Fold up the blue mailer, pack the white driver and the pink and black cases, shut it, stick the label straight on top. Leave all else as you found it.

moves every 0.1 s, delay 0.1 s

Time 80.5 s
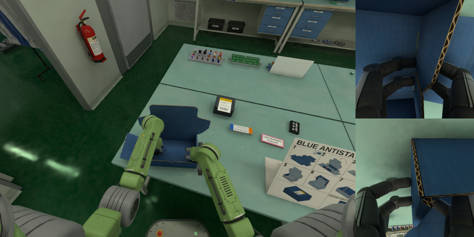C551 R524688341494589546400492502007t518489627i518512628m482510628r482488625e550636239 L466695348487599502401487503000t518510629i518496628m482494628r482509629e456631273 E500552

Rt501513493m500474474r500519490
hold
L500502499
hold
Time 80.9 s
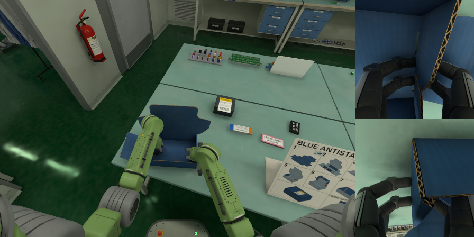C551 R524688341494589546400493502005t519490626i518511627m482510628r482488625e550636238 L466694348487599502401487503000t518510630i518496629m482493629r482508629e456631272 E500552

L500500500500500500500
Rt500512494m500474473r500518492
hold
L500500499
L500500499500500500500
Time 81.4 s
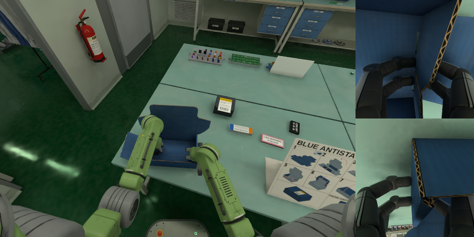C551 R524688341494588546400493501005t519490627i518511627m482510628r482488625e550636238 L466694348487599503401487503000t518510630i518496630m482493629r482508630e456631272 E500552

Rm500474472
hold
Rt499511495i500478482m500474471r500518493
Lt500496498i500507495r500491496
Lt500498499i500503498m500504498r500496498
Rt500512494m500475470r500518494 L500500500t500501500i500499500m500500501r500499500
Lm500499500r500501500
